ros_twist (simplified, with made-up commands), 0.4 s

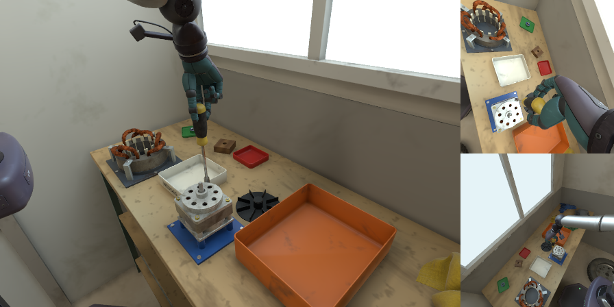R 508 -157 1129, -21 -23 -95, 73 61 -31, 44, tips 15 18 125, 23 76 125, 6 77 125, -10 40 66, -21 39 59. Base. Camera 221 -652 1360, 51 69 -51, 78 -62 -5

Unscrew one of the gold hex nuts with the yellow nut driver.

twist: {linear: {x: 0.000, y: -0.001, z: 0.001}, angular: {x: 0.01, y: -0.16, z: -1.93}}
gripper: {position: 0.043}
thumb: {thumb_x: 0.000, thumb_y: 0.000, thumb_z: 0.000}
index: {index_x: 0.000, index_y: 0.000, index_z: 0.000}
middle: {middle_x: 0.000, middle_y: 0.000, middle_z: 0.000}
ring: {ring_x: 0.000, ring_y: 0.000, ring_z: 0.000}
little: {little_x: 0.000, little_y: 0.000, little_z: 0.000}
cmd_vel: {linear: {x: 0.000, y: 0.000}, angular: {z: 0.000}}
